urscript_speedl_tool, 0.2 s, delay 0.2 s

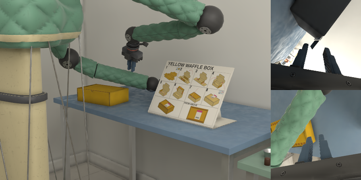R -25 287 2100, -7 89 44, 74 35 -58, 16. L 298 424 2185, 97 12 -21, 19 -90 38, 36. Base. Camera 509, 0 19 98, 100 1 0

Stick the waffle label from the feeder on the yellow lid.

speedl(in_tool([0.000, 0.000, 0.000, 0.00, 0.00, 0.00]), a=5) # right
rq_move(218) # right
speedl(in_tool([-0.004, 0.017, 0.013, 0.00, 0.00, 0.00]), a=5) # left
rq_move(171) # left
set_base([0.000, 0.000, 0.00])
